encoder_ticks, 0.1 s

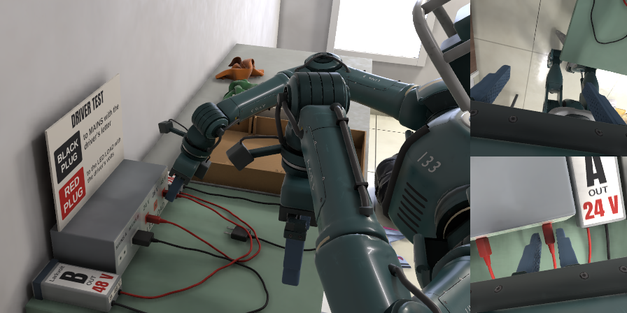R joints 92 36 -103 84 -106 63 -126, 606 -191 53, 39 1 -92, 0 -100 -1, 24. L joints 120 62 -80 127 125 -109 72, 290 234 286, 0 0 -100, 0 -100 0, 110. Torso joints 346. Base. Camera 260 821 732, 18 -86 -48, -97 -22 5
3089,2460,881,3008,838,2770,618,24,3414,2758,1139,3493,3468,805,2867,110,346,0,0,2048

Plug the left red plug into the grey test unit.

3090,2462,881,3010,839,2771,618,25,3413,2758,1139,3493,3468,805,2867,110,346,0,0,2048
